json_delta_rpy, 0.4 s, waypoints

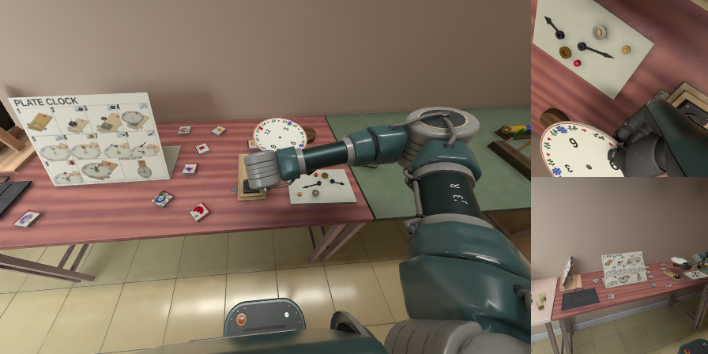R 544 -85 130, 97 -20 -13, -15 -9 -98, 0, tips 16 40 124, 21 53 126, 2 50 124, -12 47 121, -28 49 109. Base. Head -5 52. Camera 129 -9 542, 62 -5 -79, -8 -100 0

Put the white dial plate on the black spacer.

{"arm": {"position": {"x": -113.4, "y": 122.0, "z": -12.0}, "rotation": {"roll": -4.5, "pitch": 5.7, "yaw": -7.5}, "thumb": {"thumb_x": 1.0, "thumb_y": 41.0, "thumb_z": -26.0}, "index": {"index_x": -3.0, "index_y": -30.0, "index_z": -17.0}, "middle": {"middle_x": 2.8, "middle_y": -10.2, "middle_z": -5.8}, "ring": {"ring_x": 0.1, "ring_y": -1.8, "ring_z": -1.1}}, "base": {"forward": 0.0, "left": 0.1, "turn_left": 0.0}}
